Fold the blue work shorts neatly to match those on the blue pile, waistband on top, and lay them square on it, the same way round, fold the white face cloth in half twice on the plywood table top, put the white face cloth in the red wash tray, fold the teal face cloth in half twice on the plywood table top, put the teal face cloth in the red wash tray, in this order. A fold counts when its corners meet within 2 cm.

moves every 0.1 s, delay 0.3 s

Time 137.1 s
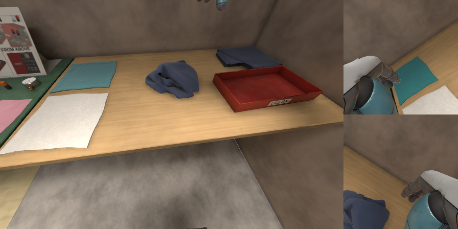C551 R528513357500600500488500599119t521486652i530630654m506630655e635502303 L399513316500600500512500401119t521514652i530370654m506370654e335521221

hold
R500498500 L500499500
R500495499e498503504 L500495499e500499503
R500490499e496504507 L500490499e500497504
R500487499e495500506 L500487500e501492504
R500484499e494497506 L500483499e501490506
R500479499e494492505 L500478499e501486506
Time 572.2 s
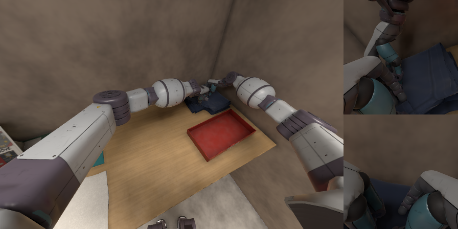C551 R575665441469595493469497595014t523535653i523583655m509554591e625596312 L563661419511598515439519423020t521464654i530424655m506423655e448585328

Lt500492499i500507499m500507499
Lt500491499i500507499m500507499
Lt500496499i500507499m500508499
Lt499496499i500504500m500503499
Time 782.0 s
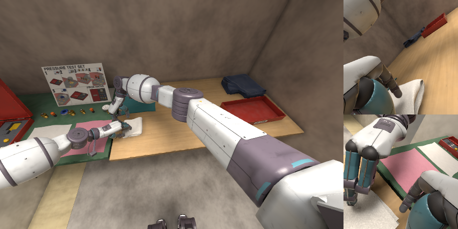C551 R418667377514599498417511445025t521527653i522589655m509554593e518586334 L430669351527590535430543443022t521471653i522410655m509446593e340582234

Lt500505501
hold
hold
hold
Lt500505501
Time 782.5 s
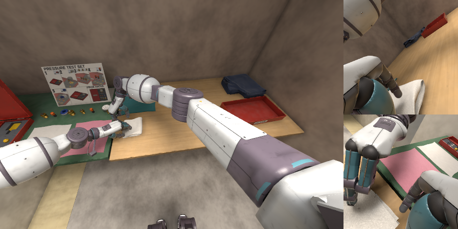C551 R418667377514599498417511445025t521527653i522589655m509554593e518586333 L430669351527590535430543443024t522472653i522410655m509446593e340582234

hold
hold
hold
hold
Lt500505501
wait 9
Lt500506500
hold
hold
hold
hold
hold
hold
Lt500505501
hold
hold
hold
hold
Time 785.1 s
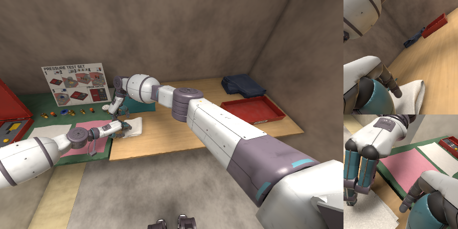C551 R418667377514599498417511445025t521527653i522589655m509554593e518586333 L430668352527590535430543443025t521473653i522410655m509446593e340582234

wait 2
L500496500
L500489499
L500482499
L499478498499500500500
L495479496498499501500t500497499
L489482495496498503500t500496499
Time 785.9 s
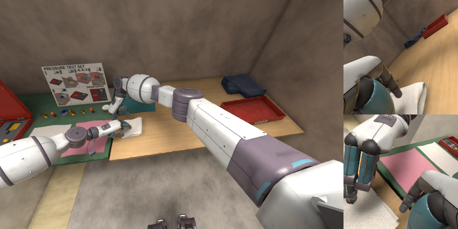C551 R418667377514599498417511445025t521527653i522589655m509554593e518586333 L430665351527590535430543443029t521477654i522410655m509446593e339580234

L483484493495497504500
L474483491495497505500t500498500
L469484490495497505500
L469485492495497505500
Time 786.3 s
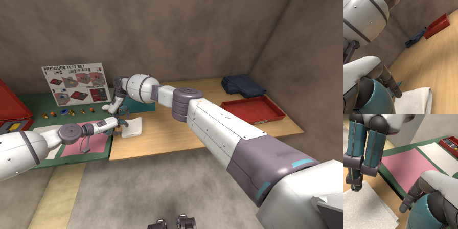C551 R418667377514599498417511445025t521527653i522589655m509554593e518586333 L427657350524592532430539440026t521475653i522410655m509446593e336569234

L471485495495497505500
L471486497495498504500
L472487499496498504500
L474489500496498503500
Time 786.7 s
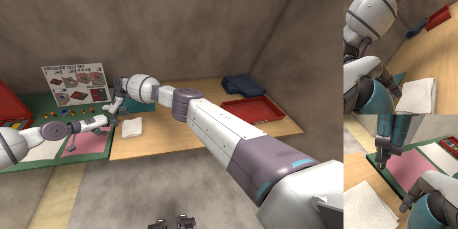C551 R418667377514599498417511445025t521527653i522589655m509554593e518586334 L414650346516595527431530434025t521473653i522410655m509446593e334558229

L478491500497499503500
L483493500498499502500
L489495501
hold
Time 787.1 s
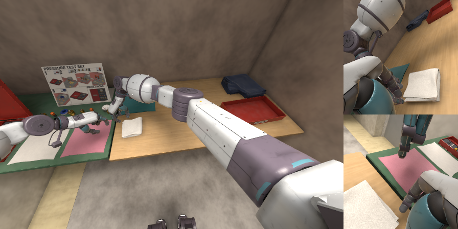C551 R418667377514599498417511445025t521527653i522589655m509554593e518586333 L402645345510597522432523431025t521473653i522410655m509446593e332553223

hold
hold
R501499499500501500500t500497500i500503499
R503497498500503501500t500494500i499506499
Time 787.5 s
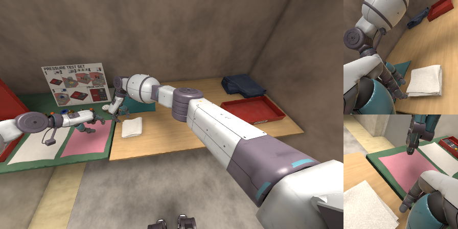C551 R418667377514599498417511445025t521527653i522589655m509554593e518586333 L398644345509597521432521430025t521473653i522410655m509446593e332552221

R505496496499505501500t500491500i499508500
R506496496499506502500
R506496495499506502500
R508496494499507502500i500501500
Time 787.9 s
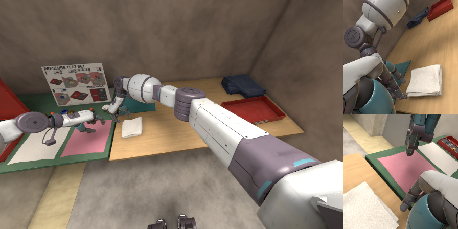C551 R419666377513599498415510448031t521523653i522593654m509554593e520586334 L398644345509597521432521430025t521473653i522410655m509446593e333552222

R508497494498508503500
R508498494498508503500
R508499494498508503500
R508499494499508503500
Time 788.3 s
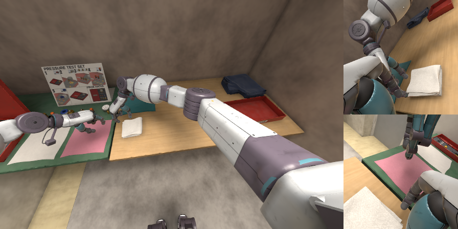C551 R421664374511599496410508456038t521518653i521598655m509554593e530588336 L398644345508597521432521430025t521473653i522410655m509446593e332552221

R509501494499508502500
R510501493499507502500
R511502492499507502500e526503501
R512503493499508502500
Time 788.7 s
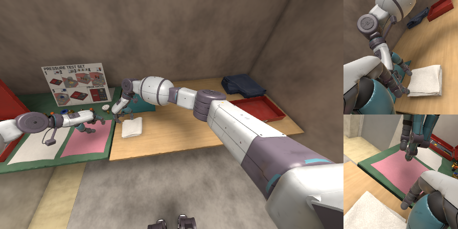C551 R424663372506600493405503467038t521517653i521598655m509554593e541591337 L398644345508597521432521430025t521473653i522410655m509446593e332552221

R511504494499508502500
R509505494499508502500
R506505496500507502500
R504505498500506502500
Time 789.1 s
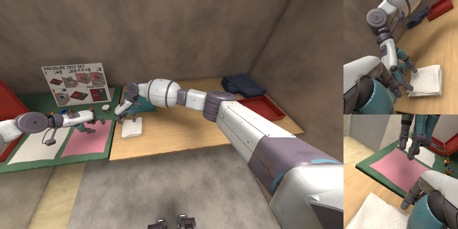C551 R429664369502600492402501479038t521517653i521598655m509554593e552592337 L398644345508597521432521430025t521473653i522410655m509446593e332552221

R502508499
R500509499
R500506500
hold
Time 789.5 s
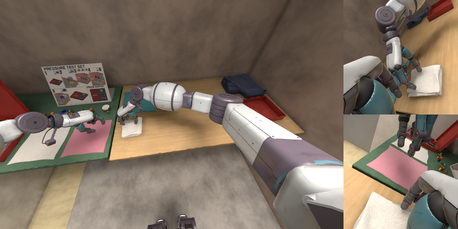C551 R431666367499600491401498488038t521517653i521598655m509554593e559595336 L398644345508597521432521430025t521473653i522410655m509446593e332552221

hold
R500500500
hold
R500502500
R500503500
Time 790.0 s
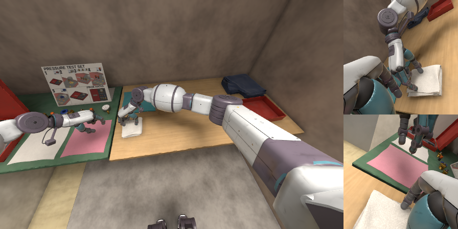C551 R431668367499600491401498488038t521517653i521598655m509554593e559596336 L398644345508597521432521430025t521473653i522410655m509446593e332552221

R500504500
R499504500
R499505500
R500505500
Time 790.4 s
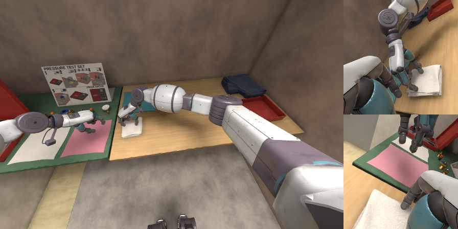C551 R431669367499600491401498488038t521517653i521598655m509554593e559597335 L398644345508597521432521430025t521473653i522410655m509446593e332552221

R500504500
R500504500
R500505500500501499500
R500506500i500501500
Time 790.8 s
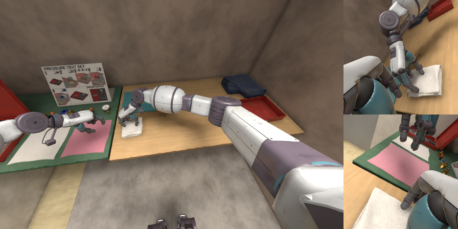C551 R431671367499600491401498488038t521517653i521598655m509554593e559598335 L398644345508597521432521430025t521473653i522410655m509446593e332552221

R500506500500500500500
R500507500
R500500500
R500499500
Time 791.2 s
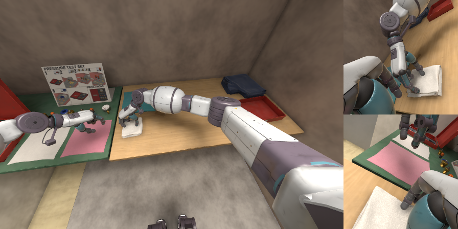C551 R431672367500600491401499489038t521518653i521598655m509554593e558598335 L398644345508597521432521430025t521473653i522410655m509446593e332552222

Rt500501501
hold
hold
Ri500502500
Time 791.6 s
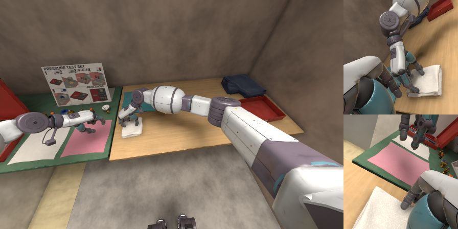C551 R431672367499600491401498489038t521517653i521598655m509554593e558598335 L398644345508597521432521430025t521473653i522410655m509446593e332552222

Rt500504500i500497500
R500503500t500505499i500495500
Rt500505499
R500503499t500505499i500495500
R500503499t500504500i501495500
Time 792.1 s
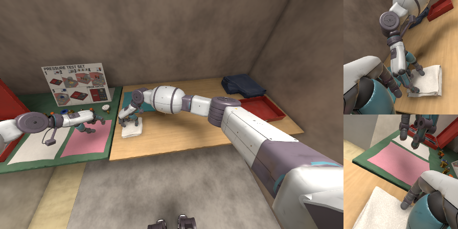C551 R431672367499600491401498489036t521519654i521597655m509554593e558598335 L398644345508597521432521430025t521473653i522410655m509446593e332552222

Rt500504500i501495500
R500504500t500504500i500495500
Rt500505500i500495500
Ri500494500
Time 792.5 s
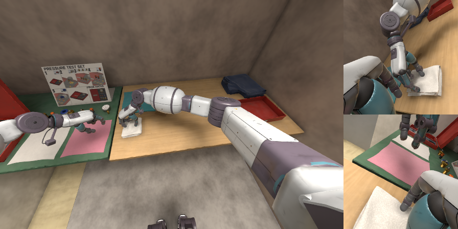C551 R431672367499600491401498489031t521523653i522593655m509554593e558598335 L398644345508597521432521430025t521473653i522410655m509446593e332552222

Rt500505500i501494500
Rt500505500i501494500
Rt500505500i501493500
Rt500506500i501493500
Rt500506500i501493500
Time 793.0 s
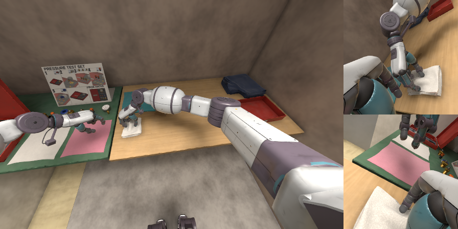C551 R431672367499600491401498489025t521525653i522588655m509554593e558599335 L398644345508597521432521430025t521473653i522410655m509446593e332552222

Rt500507500i501493500
Rt500507499i501492499
Rt500503499i501491499
Ri501492499
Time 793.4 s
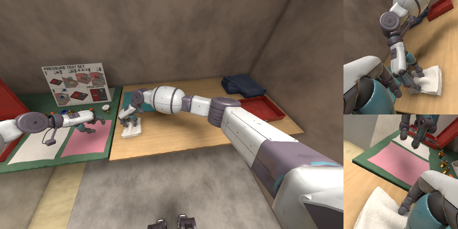C551 R431672367499600491401498489019t521529654i523582656m509554593e558599335 L398644345508597521432521430025t521473653i522410655m509446593e332552222

Rt500505499i500496499
Rt501511498i501492497m500500497
R501503500t501517497i502487496m500499496
Rt501517496i502487495
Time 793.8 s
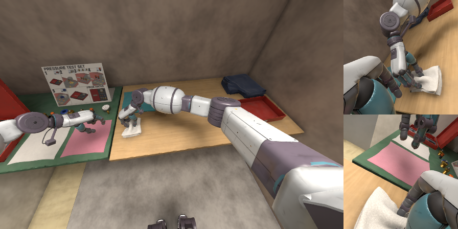C551 R431672367499600491401498489014t521530654i524575655m509554593e558598335 L398644345508597521432521430025t521473653i522410655m509446593e332552222

R500504500i502488496m500500496
R500504500i502488496m500500496
Rt501513497m500500496
Rm500500496
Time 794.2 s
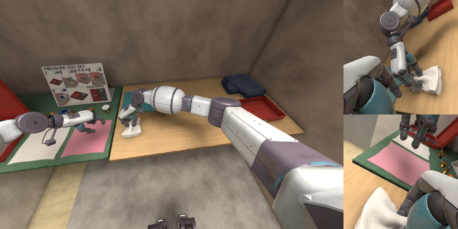C551 R431672367499600491401498489007t522535653i524572654m509554589e558598335 L398644345508597521432521430025t521473653i522410655m509446593e332552222

Rm500500496
Rm500500496
R500504500m500500497
Rm500501497
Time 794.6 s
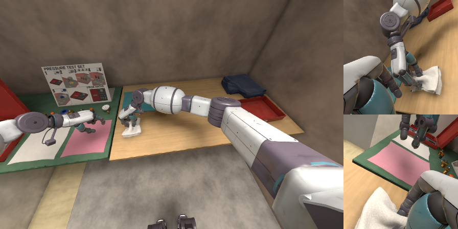C551 R431672367499600491401498489006t522536653i524571654m509554584e558599335 L398644345508597521432521430025t521473653i522410655m509446593e332552222

hold
Rm500502498
Rm500501499
hold
hold
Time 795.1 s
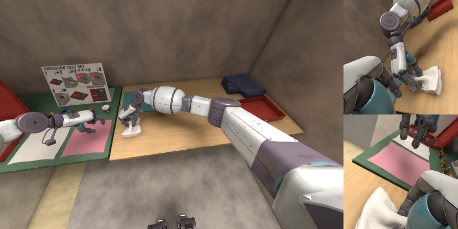C551 R431672367499600491401498489007t522536653i524571654m509555579e558599335 L398644345508597521432521430025t521473653i522410655m509446593e332552222

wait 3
Rt501514496
hold
hold
Rt501514497
hold
hold
Ri502488496
hold
hold
R500499500
R500498500
R501495500i502487496
R501491499
R501486500
R502485500t501514497
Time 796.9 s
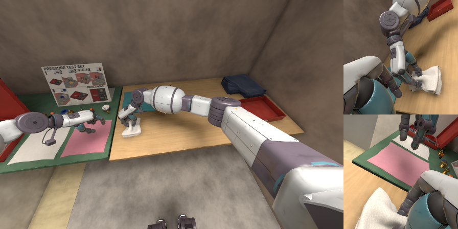C551 R431671367500600491401499489007t522537653i524572654m509556578e558598335 L398644345508597521432521430025t521473653i522410655m509446593e332552221

R502485500
R502485500t501514496
R502486500t501515496i503486496
R502487500
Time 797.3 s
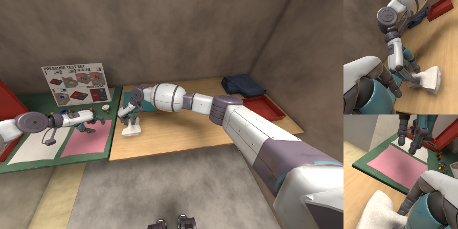C551 R432666367499600491401498489007t522537653i524572654m509556578e560596336 L398644345508597521432521430025t521473653i522410655m509446593e332552221

R502490500i502485495
R501493500
R501497500
R500499500t501515496e500496502
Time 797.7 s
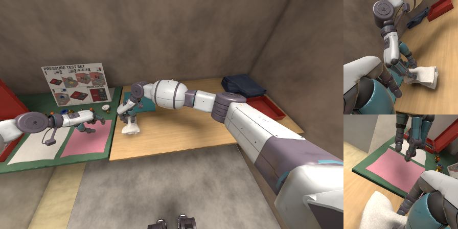C551 R433660367499600491401498489006t522537653i525572655m509556578e562594337 L398644345508597521432521430025t521473653i522410655m509446593e332552221

hold
hold
hold
hold
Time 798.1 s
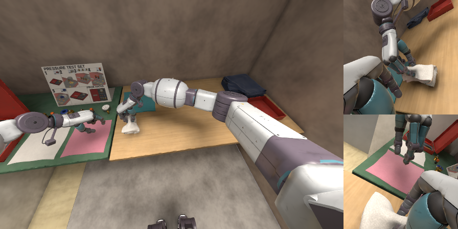C551 R433658367499600491401498489006t522537653i524571655m509556578e563593337 L398644345508597521432521430025t521473653i522410655m509446593e332552221

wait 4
R505494501500501500500
R511486502500502500500
R519478503500503500500
R524476503500504500500
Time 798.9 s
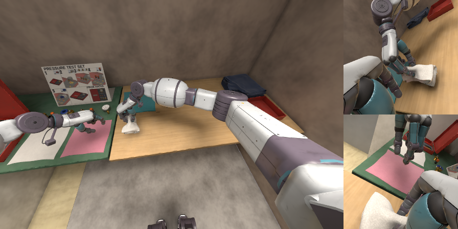C551 R433658367499600491401498489006t522537653i524571655m509556578e563592338 L398644345508597521432521430025t521473653i522410655m509446593e332552221

R531477505500507500500
R537479505500509500500e541486498
R542482506500510500500e545486496
R544484506500511500500
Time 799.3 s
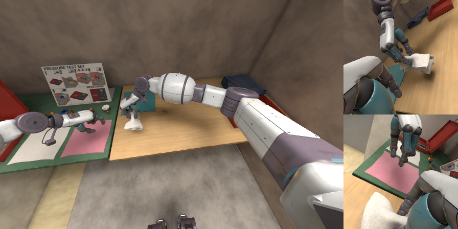C551 R442649369499600492400498494006t521537653i524571655m509556578e571589338 L398644345509597521432521430025t521473653i522410655m509446593e332552221

R546489505500511499500
R547489506500511499500
R547492506500511500500e544491484
R547495505500511500500e543491483
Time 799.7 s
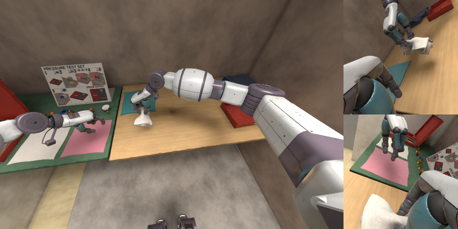C551 R459641371497600493401498510006t520538653i524571655m509556578e590584336 L398644345509597521432521430025t521473653i522410655m509446593e332552221

R546497505500510500500e541492482
R546498505500510499500
R546497506500510499500
R546498505500509499500
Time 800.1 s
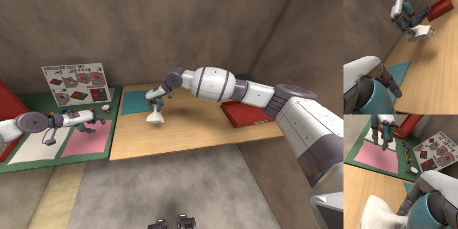C551 R480638374496600494403498526005t518538653i524571655m509556578e609580330 L398644345508597521432521430025t521473653i522410655m509446593e332552221

R546499505500509500500
R546498505500510500500e534490476
R547498506500510499500
R547499506501510499500
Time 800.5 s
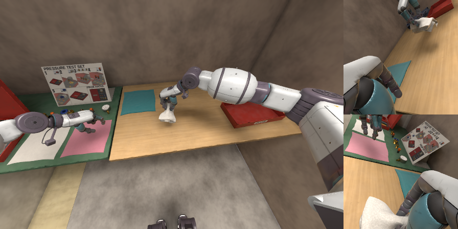C551 R499637376496600495408499539005t517538653i524571655m509556578e625578321 L398644345508597521432521430025t521473653i522410655m509446593e332552221

R547499505501510500500
R547499505500510500500
R547498505500510499500e525488475
R546499506500510499500e524486475
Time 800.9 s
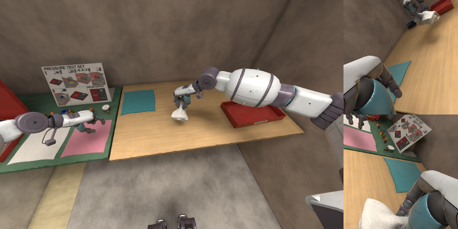C551 R520636379496600497415498552005t517538653i524571655m509556578e639574310 L398644345508597521432521430025t521473653i522410655m509446593e332552221

R546500506500510499500
R547500506500510499500
R547500505501510500500
R547500505501510500500
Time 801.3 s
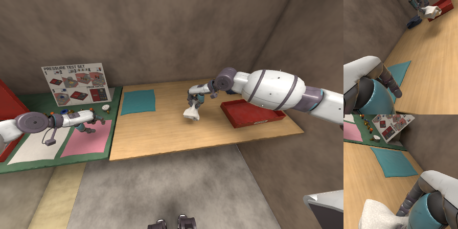C551 R539636381496600498423499564005t516538653i524570655m509556578e650569299 L398644345508597521432521430025t521473653i522410655m509446593e332552221

R547500505500509499500
R546499506500508499500
R546500506501507499500e513487479
R546500506501507499500e512486480
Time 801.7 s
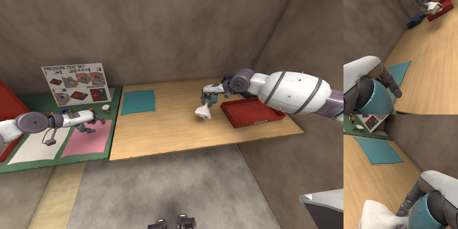C551 R560636383496600499433498574004t515538653i524570654m509556578e659565287 L398644345508597521432521430025t521473653i522410655m509446593e332552222

R547500506500507500500
R547501505500507500500
R547501505500507499500
R547500506500507499500
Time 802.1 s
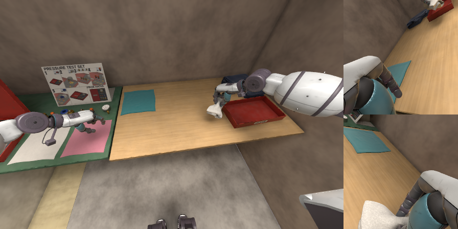C551 R580636386497600500441498581004t515538652i524570654m509556578e665560278 L398644345509597521432521430025t521473653i522410655m509446593e332552222

R546500506500507499500i502487496
R546501506501508499500
R546501506501508499500t508515497
R547500506500507500500i502487495
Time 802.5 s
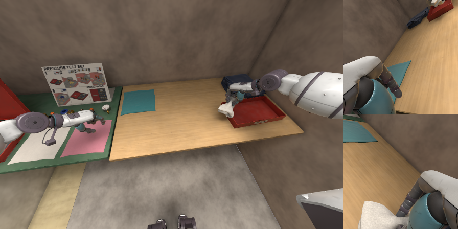C551 R600636388498600500450499586004t515538652i524570654m509556578e668557270 L398644345508597521432521430025t521473653i522410655m509446593e332552222

R547500506500507500500i502487495
R547501506501507499500t508516496i502486495
R546501506501507499500
R546501506500507499500
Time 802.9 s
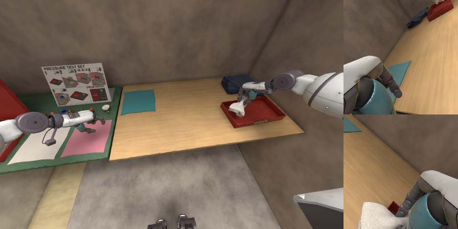C551 R620636391498600501459498591004t514538653i525569654m509556578e671554265 L398644345508597521432521430025t521473653i522410655m509446593e332552222

R546501506500508499500
R547501506501507499500
R548501506501506499500
R550503506500505499500
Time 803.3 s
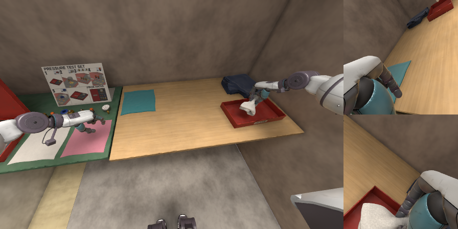C551 R640637393499600501468499595004t513538653i525568654m509556578e672553262 L398644345508597521432521430025t521473653i522410655m509446593e332552222

R552506507500504499500e498501507
R553508508
R547509508501502500500
R538515506500503500500
